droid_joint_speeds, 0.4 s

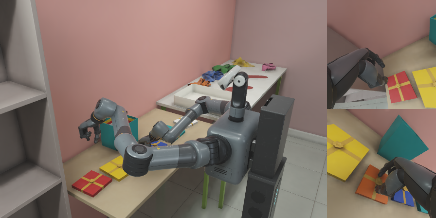R joints 70 41 -83 114 37 -87 104, 546 2 783, 0 0 -100, 98 -20 0, 16, tips 17 24 123, 25 69 125, 6 44 75, -13 40 66. L joints 75 83 -62 108 70 -73 60, 641 302 992, 0 0 -100, -97 -23 0, 17, tips 16 -23 123, 26 -69 125, 6 -44 74, -13 -40 66. Torso joints 519. Base. Camera -288 1114 1698, 49 -77 -42, -84 -54 1

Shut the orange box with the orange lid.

[0.00, 0.00, 0.00, 0.00, 0.00, 0.00, 0.00, 0.90, -0.001, 0.009, 0.000, 0.000, -0.010, 0.000, 0.000, 0.000, 0.000, 0.000, 0.000, 0.000, 0.00, 0.00, 0.00, 0.00, 0.00, 0.00, 0.00, 0.82, 0.000, 0.000, 0.000, 0.000, 0.000, 0.000, 0.000, 0.000, 0.000, 0.000, 0.000, 0.000, 0.000, 0.000, 0.000, 0.000]
